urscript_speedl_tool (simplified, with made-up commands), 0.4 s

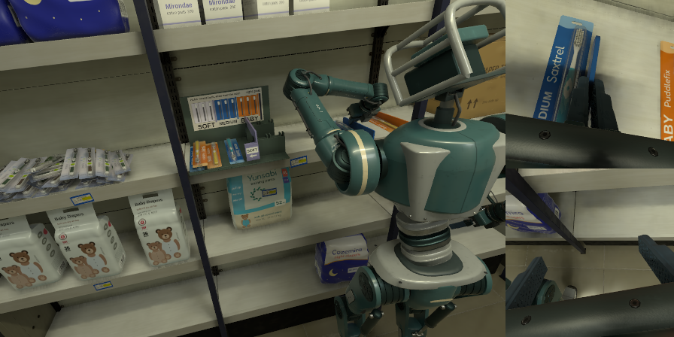R 799 803 859, -26 77 59, 92 0 40, 110. L 390 410 1092, -14 70 70, 98 0 19, 5. Base. Camera 1595, -5 48 88, 100 9 0

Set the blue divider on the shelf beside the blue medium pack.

right: speedl(in_tool([0.000, 0.000, 0.000, 0.00, 0.00, 0.00]), a=5)
right: rq_move(0)
left: speedl(in_tool([0.026, -0.006, 0.023, 0.00, 0.00, 0.00]), a=5)
left: rq_move(255)
set_base([0.000, 0.000, 0.000])
